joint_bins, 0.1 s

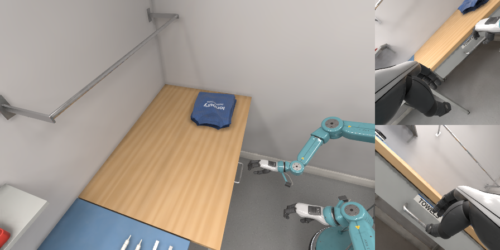R joints 85 28 -107 84 -15 -59 113, 707 -142 746, 61 0 -79, 79 0 61, 29, tips 15 25 124, 21 68 125, 4 69 125. L joints 103 41 -97 128 39 -83 90, 525 117 859, 14 -1 -99, -99 5 -14, 44, tips 15 -17 124, 21 -76 125, 4 -76 125. Torso joints 178. Base. Camera 794 550 1730, 28 -66 -69, -94 -34 -6

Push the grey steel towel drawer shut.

135 133 124 144 137 120 124 77 128 128 128 128 128 128 128 128 128 128 128 128 128 128 128 128 118 128 128 128 128 128 128 128 128 128 127 128 128 128
